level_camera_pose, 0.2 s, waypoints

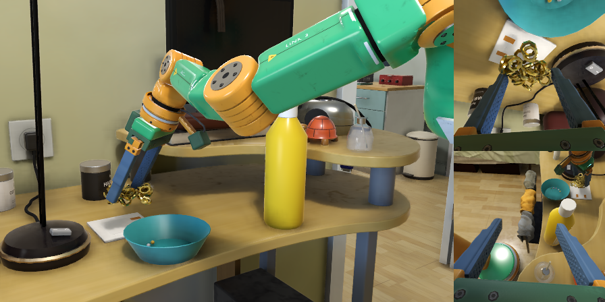R 235 14 788, -59 63 -50, -58 10 81, 80. L -170 232 746, -44 88 16, -35 0 -94, 64. Camera 313, 0 22 98, 100 -1 0
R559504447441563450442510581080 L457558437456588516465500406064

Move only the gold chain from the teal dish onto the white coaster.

L453563441458588523452499412054
